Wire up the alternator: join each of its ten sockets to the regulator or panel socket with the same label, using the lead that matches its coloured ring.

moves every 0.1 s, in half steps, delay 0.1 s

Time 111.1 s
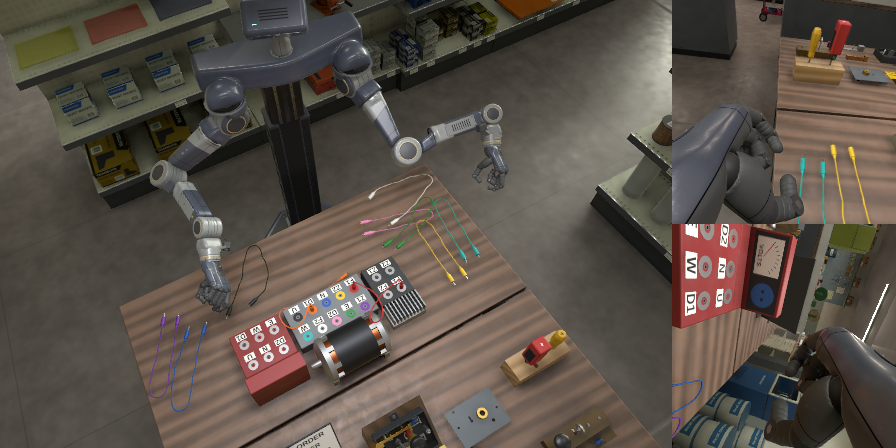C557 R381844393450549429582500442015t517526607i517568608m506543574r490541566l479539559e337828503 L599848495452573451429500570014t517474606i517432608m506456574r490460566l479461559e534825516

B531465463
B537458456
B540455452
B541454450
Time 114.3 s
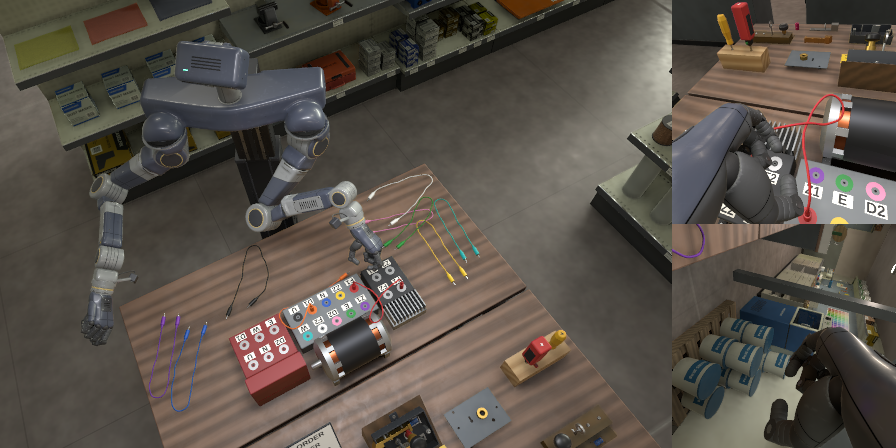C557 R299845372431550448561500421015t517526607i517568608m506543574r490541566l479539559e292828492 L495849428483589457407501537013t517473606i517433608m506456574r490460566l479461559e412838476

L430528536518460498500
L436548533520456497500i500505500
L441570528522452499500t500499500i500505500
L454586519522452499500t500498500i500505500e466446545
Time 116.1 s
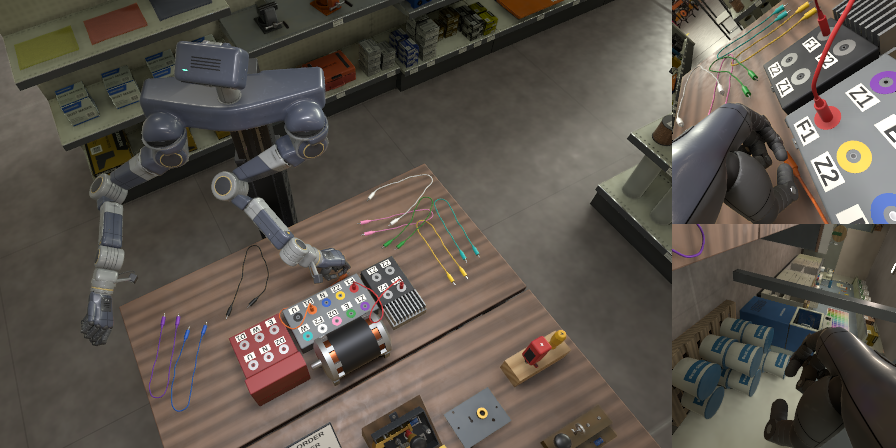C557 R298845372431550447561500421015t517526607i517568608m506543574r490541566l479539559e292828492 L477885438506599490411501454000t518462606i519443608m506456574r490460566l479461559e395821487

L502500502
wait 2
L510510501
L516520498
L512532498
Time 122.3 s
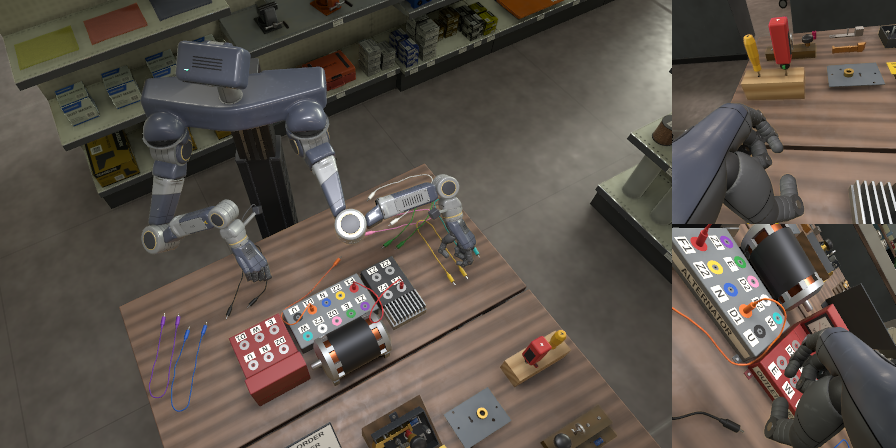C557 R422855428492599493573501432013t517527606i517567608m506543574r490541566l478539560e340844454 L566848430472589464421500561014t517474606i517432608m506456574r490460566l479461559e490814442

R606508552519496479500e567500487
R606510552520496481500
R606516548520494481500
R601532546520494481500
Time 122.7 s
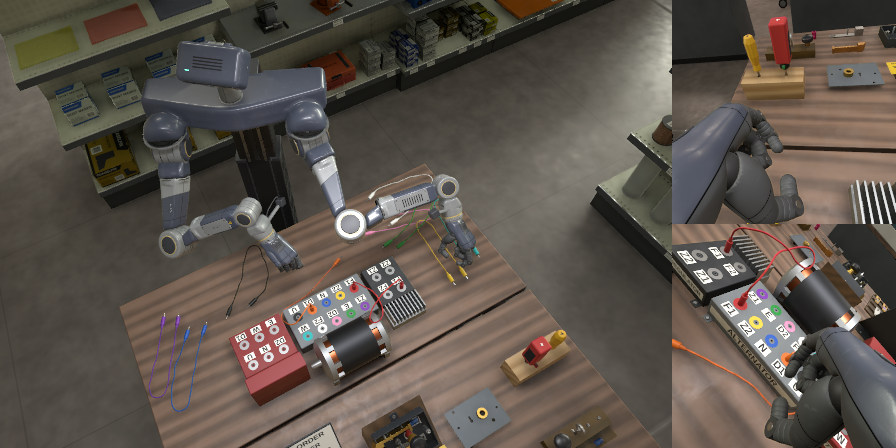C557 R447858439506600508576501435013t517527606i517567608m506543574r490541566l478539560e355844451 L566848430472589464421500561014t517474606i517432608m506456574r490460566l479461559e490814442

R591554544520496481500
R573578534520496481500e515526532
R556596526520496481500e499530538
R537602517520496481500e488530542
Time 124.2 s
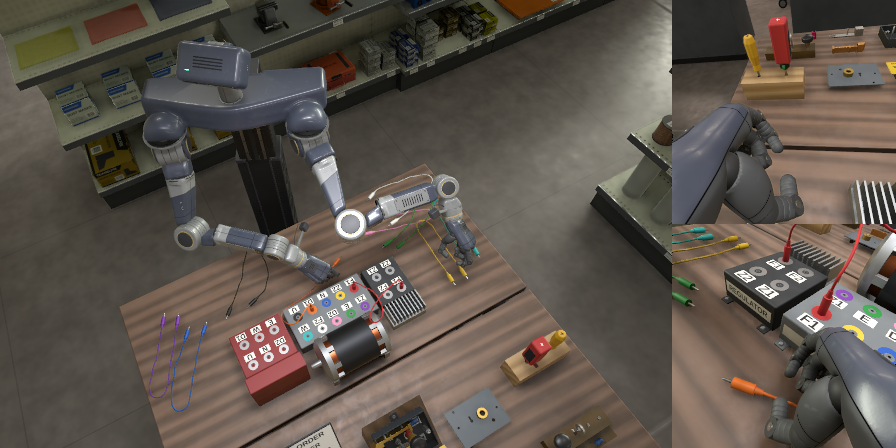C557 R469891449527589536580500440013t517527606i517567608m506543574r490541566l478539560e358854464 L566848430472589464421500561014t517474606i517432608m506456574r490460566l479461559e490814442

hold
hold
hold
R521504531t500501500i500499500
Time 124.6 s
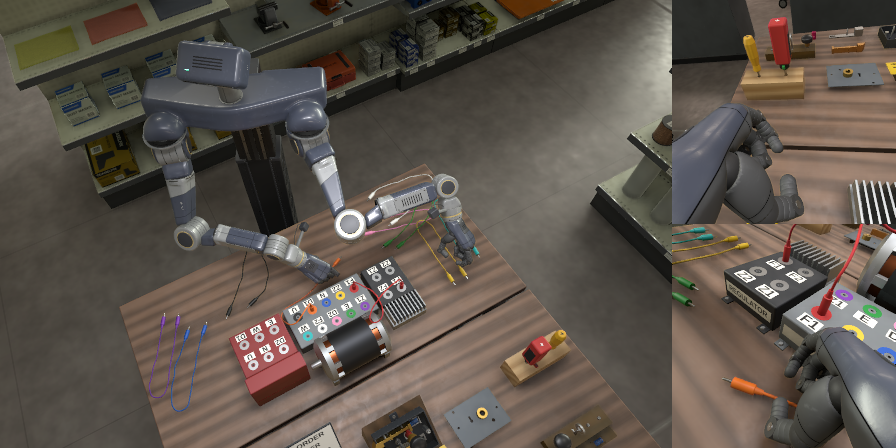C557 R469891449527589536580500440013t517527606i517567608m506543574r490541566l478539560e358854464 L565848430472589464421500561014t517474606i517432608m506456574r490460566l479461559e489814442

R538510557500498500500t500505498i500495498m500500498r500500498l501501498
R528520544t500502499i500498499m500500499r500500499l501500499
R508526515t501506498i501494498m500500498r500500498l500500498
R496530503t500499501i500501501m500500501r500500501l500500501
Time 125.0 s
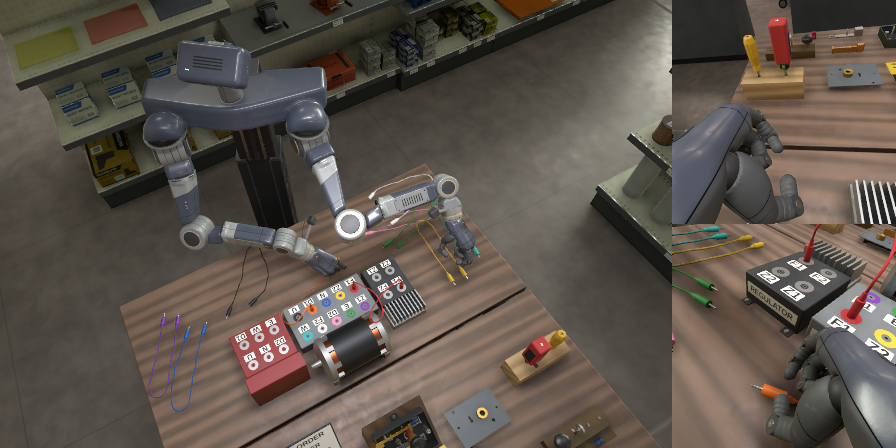C557 R475896457527589536580500441008t518531605i518563606m506543573r490541565l479539559e362854466 L566848430472589464421500561014t517474606i517432608m506456574r490460566l479461559e489814442

R496530501t500501502i500498502
R498520500t500501502i500497502
R498508502t500503501
Rt500504500i501495500
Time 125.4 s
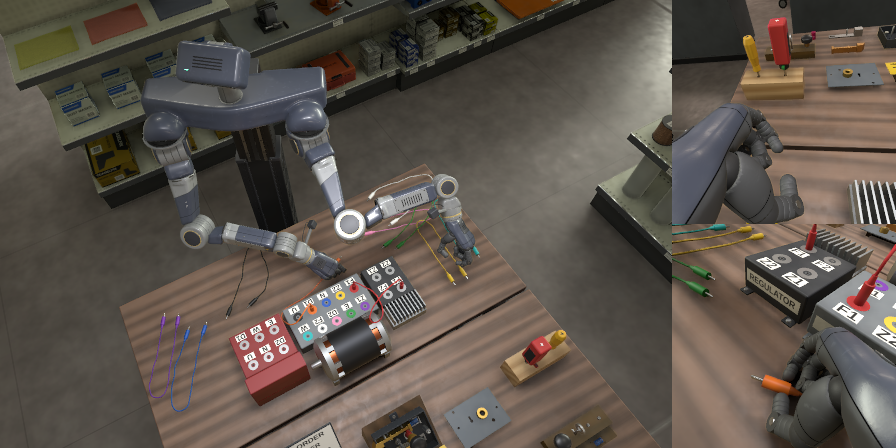C557 R475900457527589536580500440004t518533606i518560608m506543574r490541566l479539560e362854467 L565848430472589464421500561014t517474606i517432608m506456574r490460566l479461559e489813442

Rt500504500i501495500
Rt500501499i501498499
Rt500506497i501493496m500500498r500500498l500500498
Rt501511494i502489493m500500497r500500497
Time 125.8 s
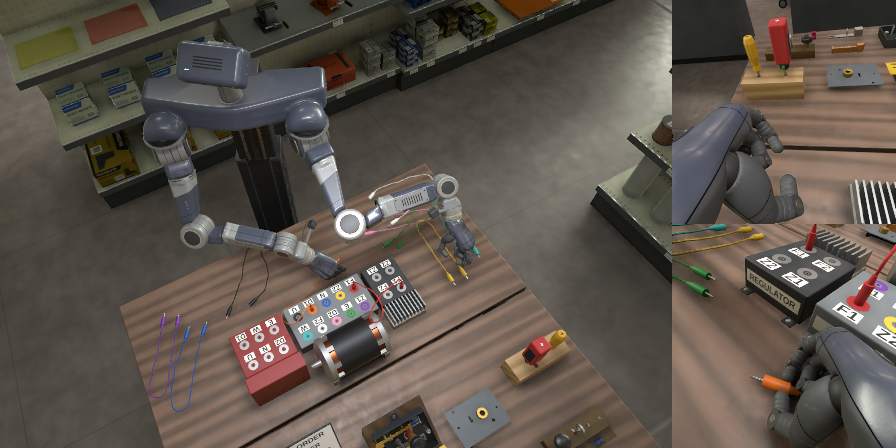C557 R475900457527589536580500440002t518534606i519558608m506543573r490541566l479539559e362854467 L565848430472589464421500561014t517474606i517432608m506456574r490460566l479461559e489814442

Rt501513494i502488494m500500497l501500497
Rm500500497r500500497
Rm500500497r500500497l501501497
Rm500500497
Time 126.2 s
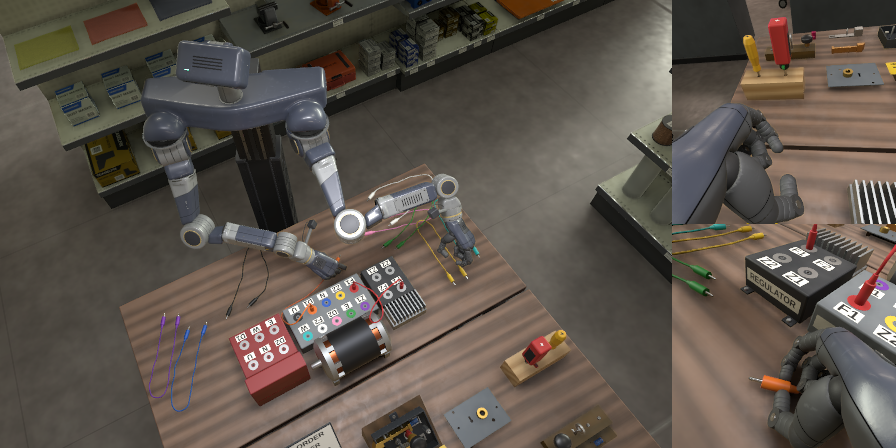C557 R475900457527589536580500440000t518535606i522557608m506543569r490541562l479540556e362854467 L565848430472589464421500561014t517474606i517432608m506456574r490460566l479461559e489814442

R498500502i499489493m500500497r500500497l500500498
R496488501m500500497l500500498
R494470499m500500497r500501497l500500498
R492444497494498503500t502509495i496492496m500500497l500501498e499490480
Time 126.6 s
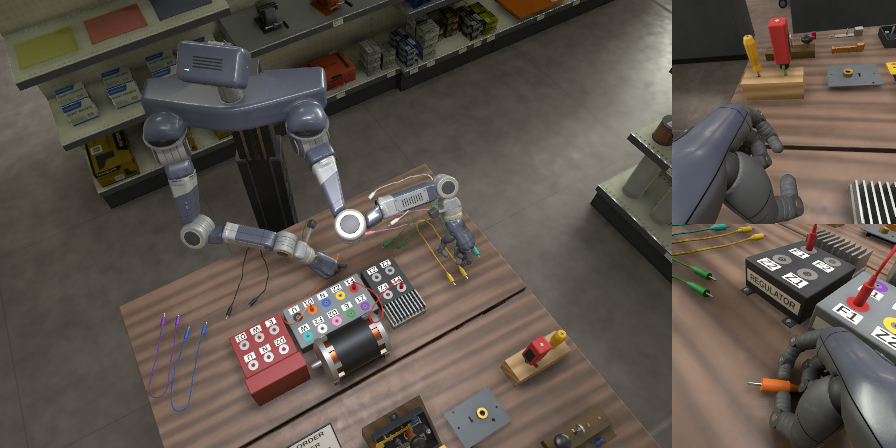C557 R474897456527589536580500441000t516535606i524556607m506543566r490541559l479540553e361854466 L565848430472589464421500561014t517474606i517432608m506456574r490460566l479461559e489814442

R490424497489494508500t502506497i495495498r500501498l500501498e505480465
R483404494480488513500m500501498r499501498
R474388489470484518500t502508496i500493497l500501499
R453392478467482521500t502509495i502492496m500501499r499501499
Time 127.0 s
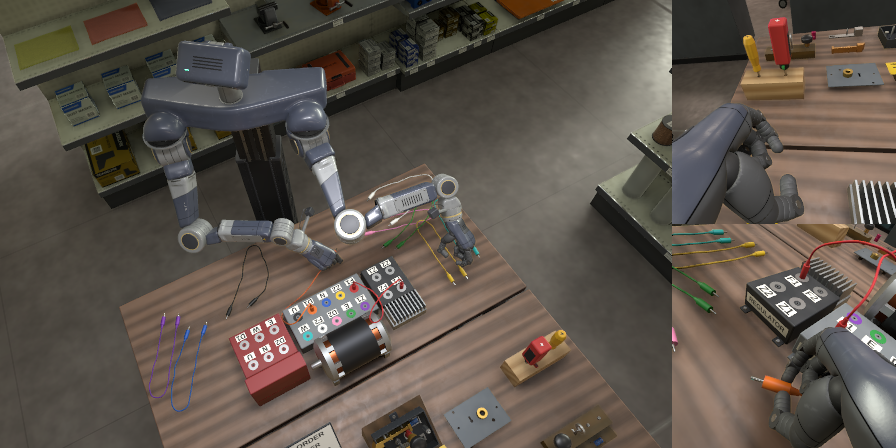C557 R469874453514597521586499448002t517534607i518557608m506544563r490542556l478541551e363849458 L565848430472589464421500561014t517474606i517432608m506456574r490460566l479461559e489814442

R431410467467480521500t502511494i502491495r500501499e487458447
R411438454464480519500t501512494i502489494e460468459
R397462446464482517500t502512493i502489493e440482474
R393478440464482517500e426490488
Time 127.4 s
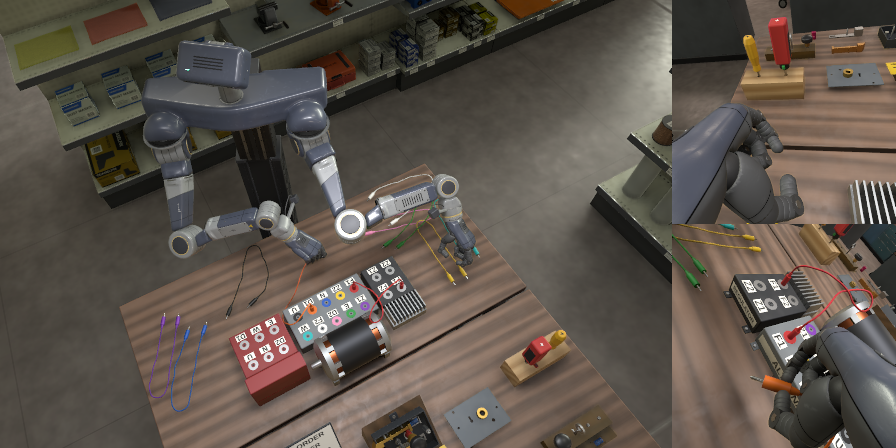C557 R452863444501600499591499459001t517535606i520557608m506545563r490543556l478542551e355843450 L565848430472589464421500561014t517474606i517432608m506456574r490460566l479461559e489814442

R393484440462480515500i501489494e417490498
R394486438461480513500t502512493
R394488436461482513500
R398490432461482511500
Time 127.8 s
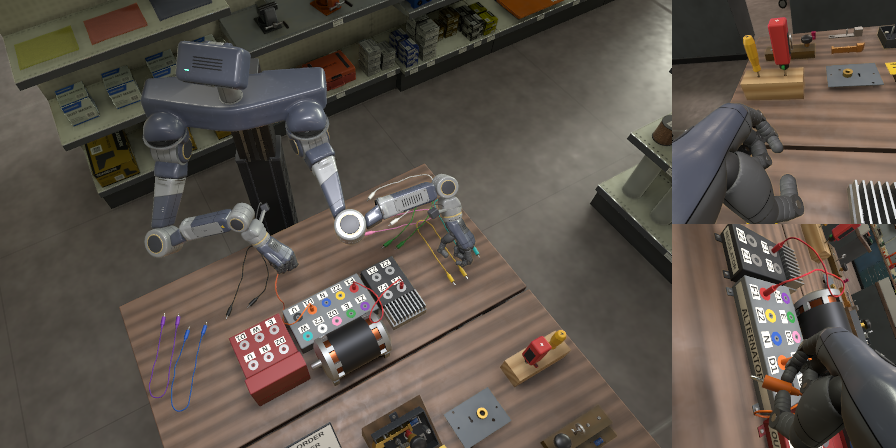C557 R426860427493594467597499474001t517535606i519557607m506545562r490543556l478542551e336841452 L565848430472589464421500561014t517474606i517432608m506456574r490460566l479461559e489814442

R401490427461482510500t501511495i502490495e400482532
R412490417461482508500t501508496i502492496
R424492408461482508500t500505498i501495498
R445496395460484506500
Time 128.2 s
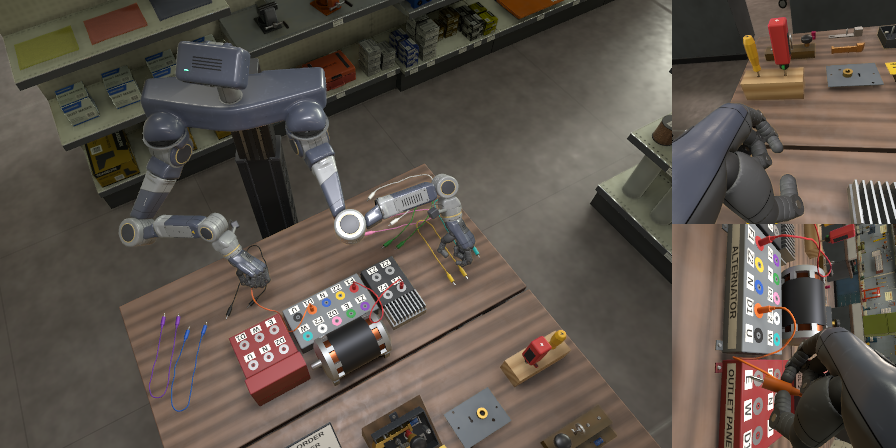C557 R409857406494579440599499488002t517534606i519557608m506545562r490543556l478542551e316837460 L565848430472589464421500561014t517474606i517432608m506456574r490460566l479461559e490814442

R464498386460484504500
R478510384460482502500t501507496i501494496
R486528387460482502500t501509495i501492495e486476488
R492548414465484499500t501510495i501491495
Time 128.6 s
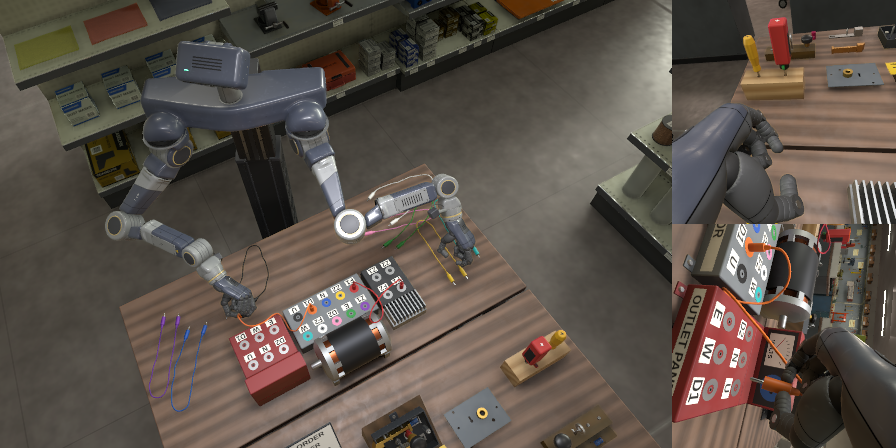C557 R405860383500561421600499500002t517534606i519557607m506545562r490543556l478542551e310832459 L565848430472589464421500561014t517474606i517432608m506456574r490460566l479461559e490814442

R497566452473488498500t502511494i502490495
R499566480484494498500t502512493i502489494
R501554496t502512494
R502532502t501511495i502491495
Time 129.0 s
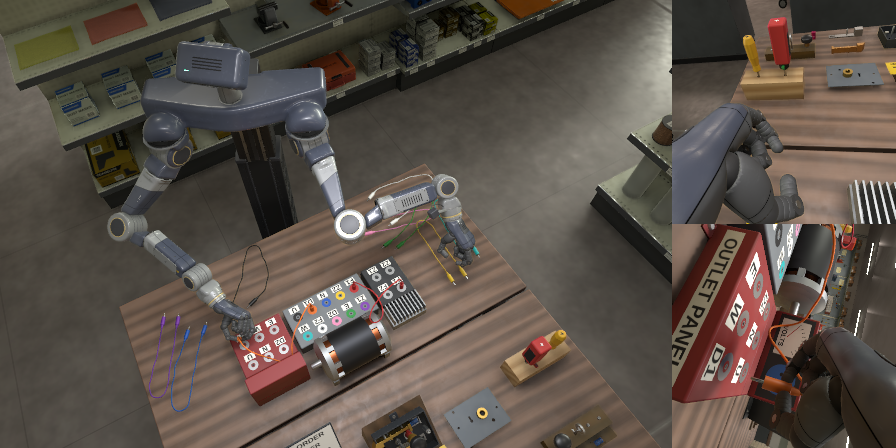C557 R404872376505550414600499505001t517535606i519557607m506545562r490543556l478542551e313836461 L565848430472589464421500561014t517474606i517432608m506456574r490460566l479461559e490814442

R501512504t500507497i501494497
Rt500505498i501495498
Rt501505497
hold
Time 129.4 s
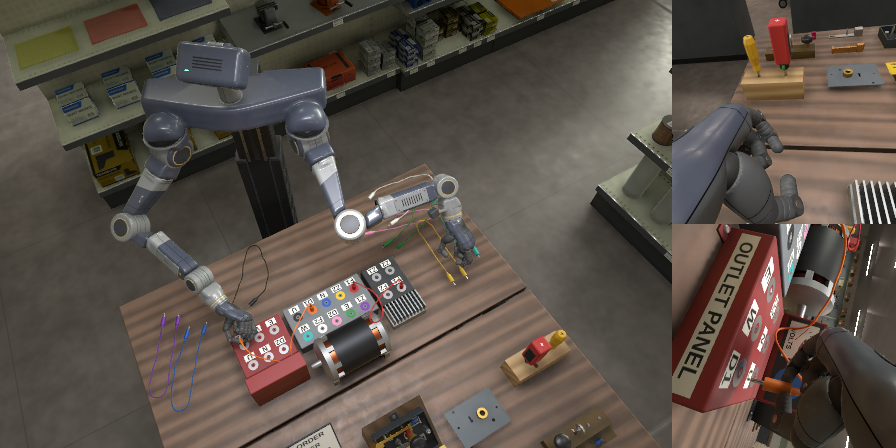C557 R405874376505550414600499505002t516534606i519557608m506545562r490543556l478542551e313837462 L565848430472589464421500561014t517474606i517432608m506456574r490460566l479461559e490814442

R498500502499500494500
R496504503500500488500
R496506503500502486500
R496506503500502484500
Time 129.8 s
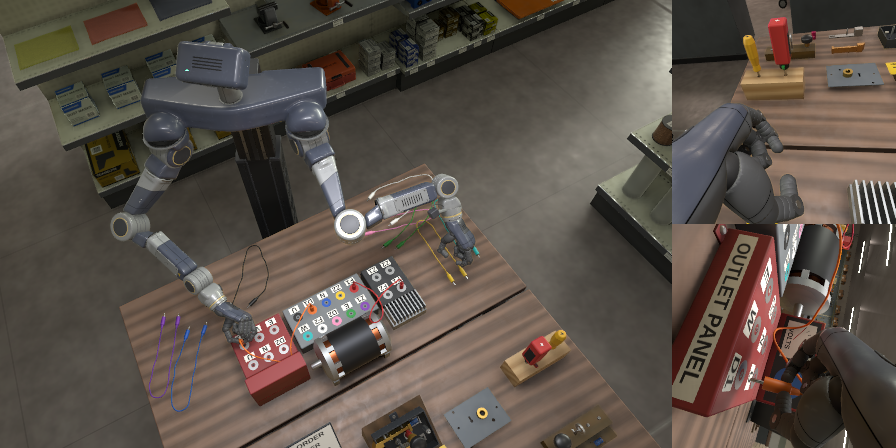C557 R404875376508550414600492505002t516534606i519557608m506545562r490543556l478542551e313838464 L565848430472589464421500561014t517474606i517432608m506456574r490460566l479461559e490814442

R498506502500502488500
R498508500
R498508502
R499508504
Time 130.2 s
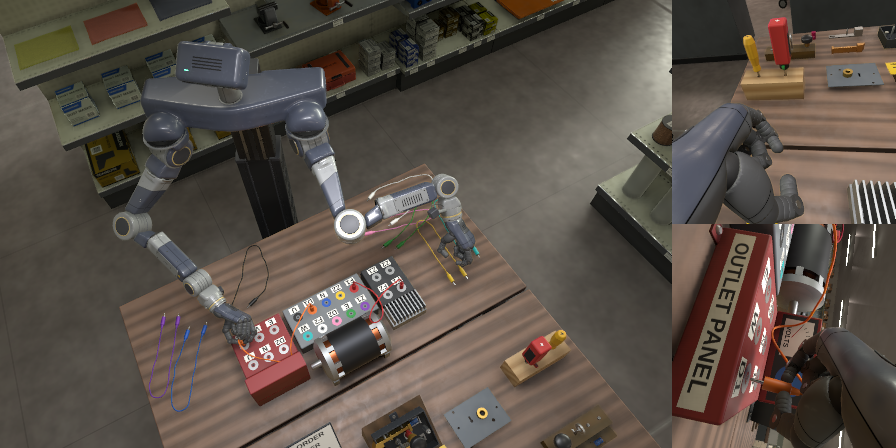C557 R404877376510549414599487504002t516534606i519557608m506545562r490543556l478542551e313839465 L565848430472589464421500561014t517474606i517432608m506456574r490460566l479461559e490814442

R498510502
R498512502
R498508502
Rt500506497i501494497
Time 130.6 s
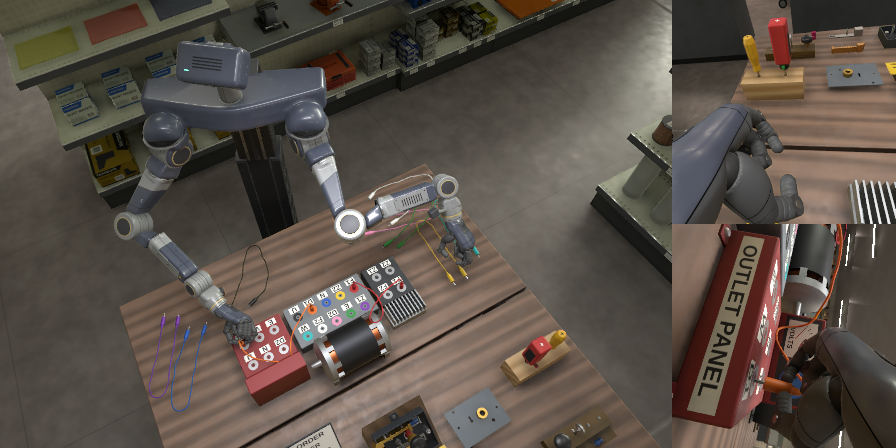C557 R404878376510549414599486504002t516534606i519557608m506545562r490543556l478542551e314840466 L565848430472589464421500561014t517474606i517432608m506456574r490460566l479461559e490814442

Rt501507497i502492496
Rt501509496i502491495
Rt502510495i502490494
Rt502512493i501488493
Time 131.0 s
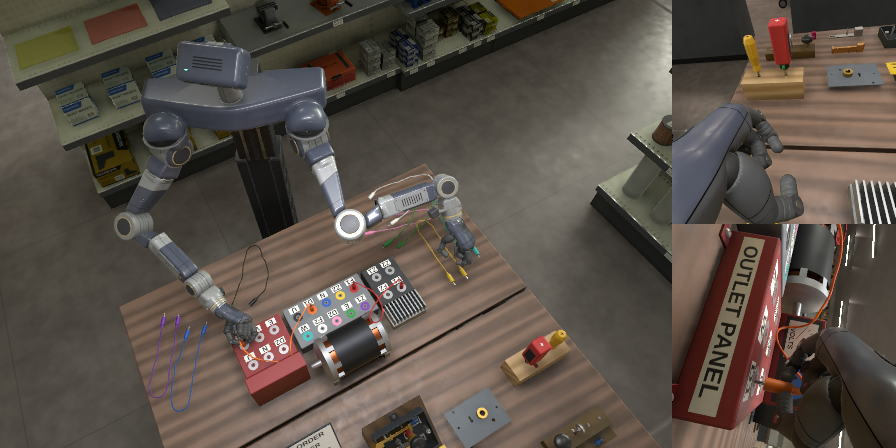C557 R405879376510549414599486504001t515535606i520557607m506545562r490543556l478542551e314840465 L565848430472589464421500561014t517474606i517432608m506456574r490460566l479461559e489814442

R497504506t503518489i502483489m500500501
R495502511500500500500t504519489
R493502507500500500500t506519489i499481487
R495502505t507519489
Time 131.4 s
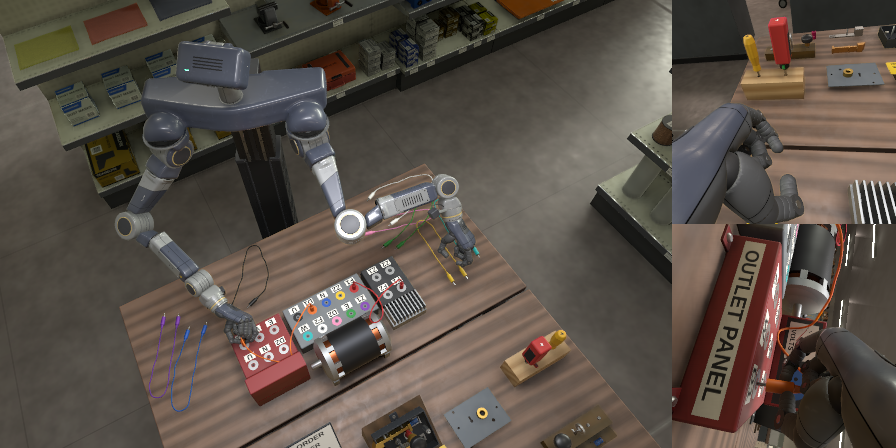C557 R404879377510549414599486504000t513536605i520557608m506545563r490543556l478542551e314841467 L565848430472589464421500561014t517474606i517432608m506456574r490460566l479461559e490814442

R497506505m500500499
R497510505
R496510503
hold
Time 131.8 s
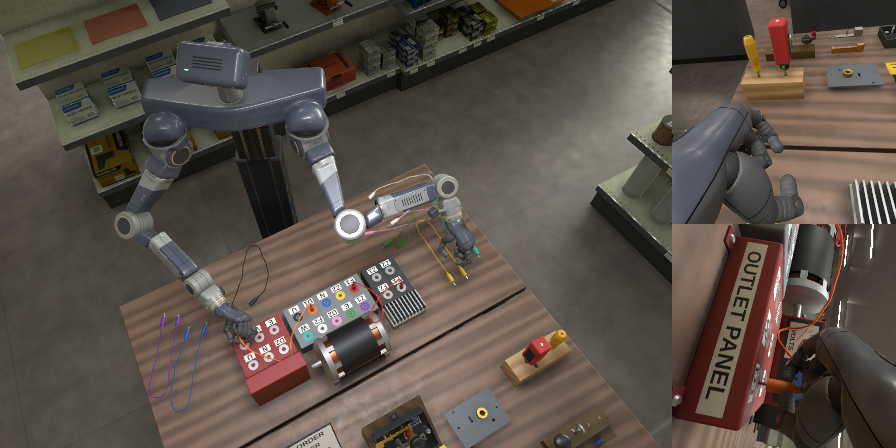C557 R404880377511549414599486504000t514536605i519557608m506545562r490543556l478542551e313841467 L565848430472589464421500561014t517474606i517432608m506456574r490460566l479461559e489814442

hold
hold
R498504502t505516491i503484490 L496498503
Rt502506497i501493497
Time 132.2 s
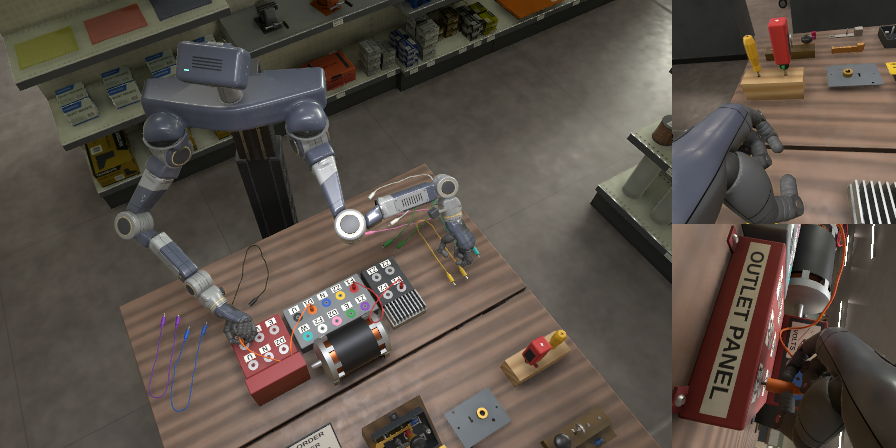C557 R404880377511549414599486504000t513536605i519557608m506545562r490543556l478542551e314841467 L565848430472589464421500561014t517474606i517432608m506456574r490460566l479461559e489814442

R500502502t500499500i500501500
R500496500500500502500t500498500i500502500
R500478500500500516500t500497500i500503500
R500462500498500527500t500496500i500503500
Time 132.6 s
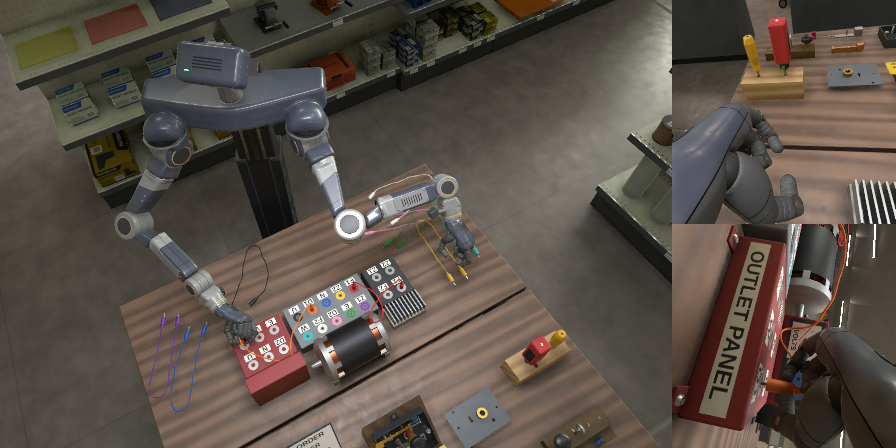C557 R404877377507550414600494504005t513533605i519560608m506545562r490543556l478542551e314840466 L565848430472589464421500561014t517474606i517432608m506456574r490460566l479461559e489814442

R500470502497500521500t502494501i499505499m500499505r500498503l500500502
Rt503497501m500498507r500498506l500499504
R499496504t503499501m500498508r500498506l501498506
R498498502t503501500m500500506r500500503l500499504
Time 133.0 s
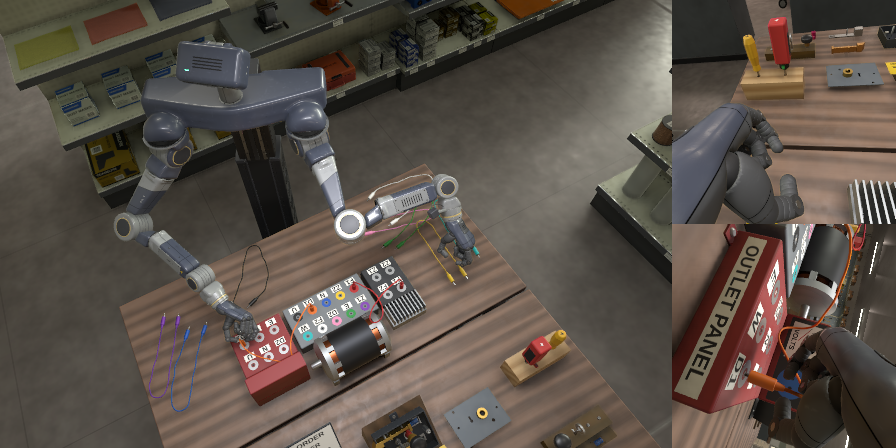C557 R404875377503550413600500504010t516529607i518564607m506543569r490540561l478540555e314839464 L565848430472589464421500561014t517474606i517432608m506456574r490460566l479461559e489814442

Rt502504500i500496501m500501505r500500505l501499505
R498500500t501505500
R498500500i500495500l501499502
R498500500i501494500
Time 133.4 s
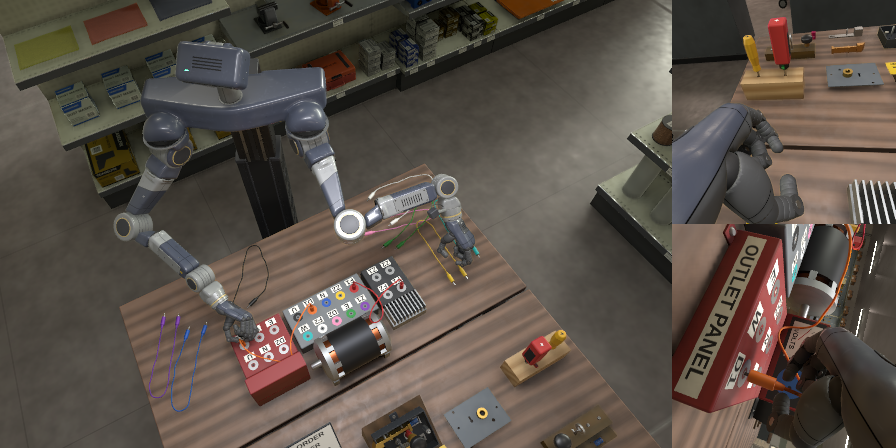C557 R404875377503550413600500504004t517533607i518561608m507543574r490540566l479539560e314839464 L565848430472589464421500561014t517474606i517432608m506456574r490460566l479461559e489814442

Rt500501500i501494500
Rt500502500i501495500
R498500502t500502500i501494500
Rt500503499i500495499
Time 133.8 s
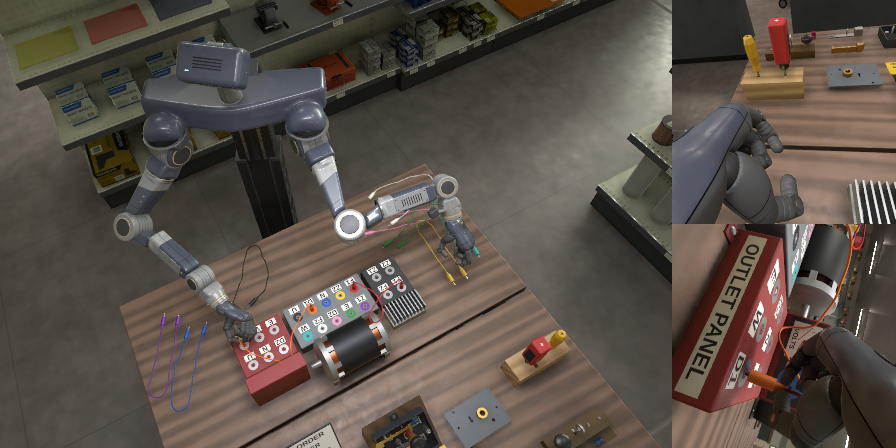C557 R404875376504550413600500504000t517535607i519554609m507544574r490540566l479539559e314839464 L565848430472589464421500561014t517474606i517432608m506456574r490460566l479461559e489814442

Rt500502498i500496497
Rt501512493i502489492m500500498r500500498l500500498
R498502502t503519488i504483487m500500497r500500497
R498504502t503520487i504481486m500500497l501500497
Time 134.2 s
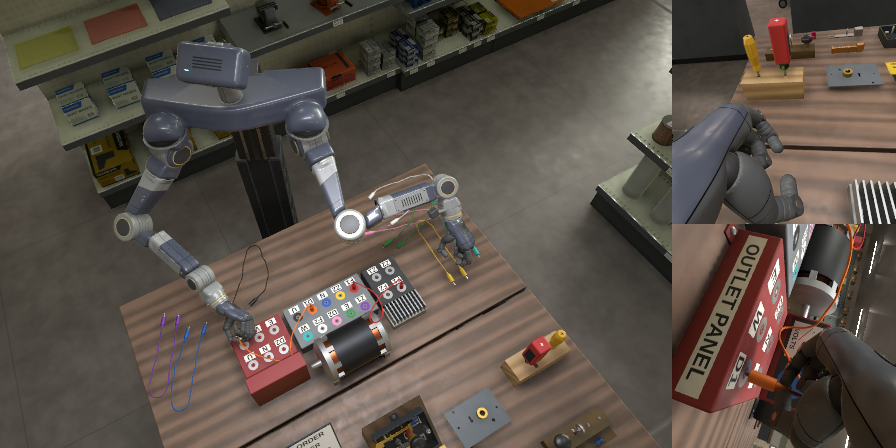C557 R404875376504550413600500504000t517537605i519553608m507544572r490540564l479539558e314839464 L565848430472589464421500561014t517474606i517432608m506456574r490460566l479461559e489814442

R496506503t503519488m500500497r500500497
R494510503m500500497r500500497l501501497
R495516505t503519488m500500497
R495518505m500500497r500500497l500500498
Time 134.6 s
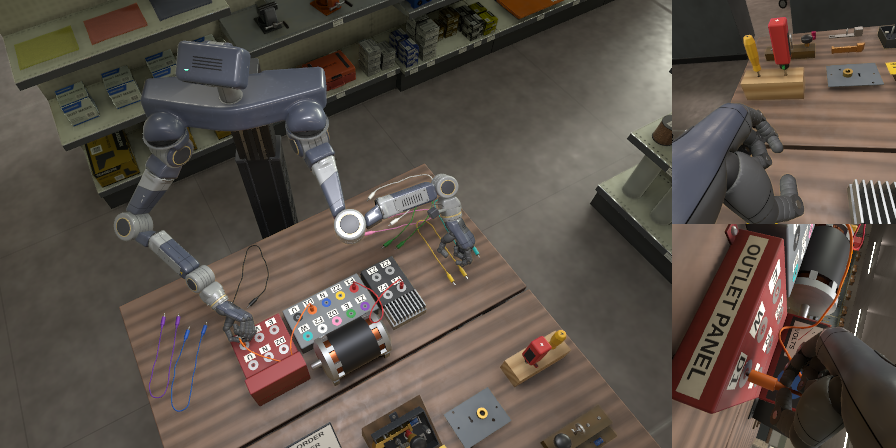C557 R404876377504549413600499504000t517537605i519553608m507544569r490540561l479540555e314840465 L565848430472589464421500561014t517474606i517432608m506456574r490460566l479461559e489814442

R492522503m500500497l500500498
R492526501502500502500
R492528501m500500497r500501498l500501498
R490532501
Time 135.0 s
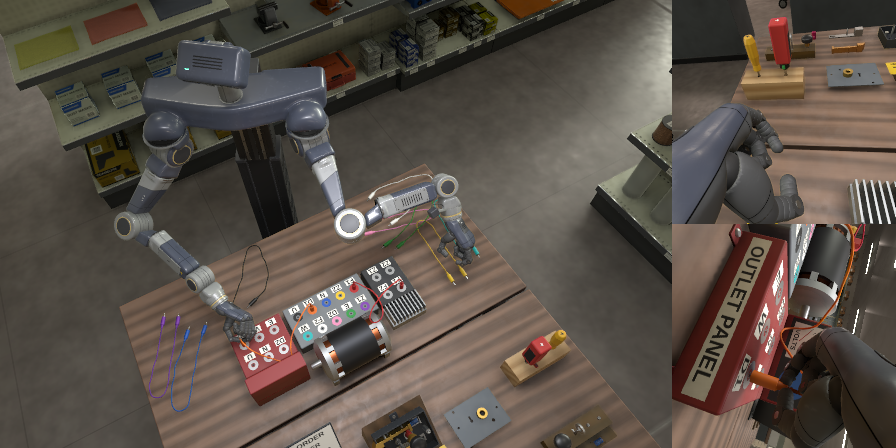C557 R404877377505549413600499505000t516538605i519553608m507544565r490540558l479540553e314840465 L565848430472589464421500561014t517474606i517432608m506456574r490460566l479461559e489814442

R488532502
Rm500501498r500501499l500501499
hold
hold
